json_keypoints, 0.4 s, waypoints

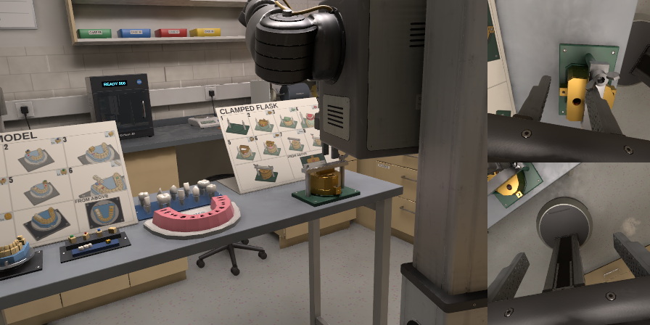R 296 -113 341, 0 0 -100, 0 -100 0, 110. L 472 15 119, 0 0 -100, -99 -13 0, 46. Base. Camera -581 442 380, 96 -14 -24, -16 -98 -6
{"right": {"points": [295.6, -112.9, 460.7, 295.8, -47.7, 340.8, 295.6, -177.7, 340.6]}, "left": {"points": [472.0, 15.2, 238.9, 439.4, 11.0, 118.8, 505.1, 19.7, 118.9]}, "base": [0.0, 0.0, 0.000]}

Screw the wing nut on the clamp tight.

{"right": {"points": [296.1, -112.9, 460.5, 296.3, -47.7, 340.6, 296.0, -177.7, 340.5]}, "left": {"points": [487.0, -18.6, 238.6, 454.5, -24.7, 118.7, 519.0, -12.0, 118.6]}, "base": [0.3, 0.0, 0.000]}
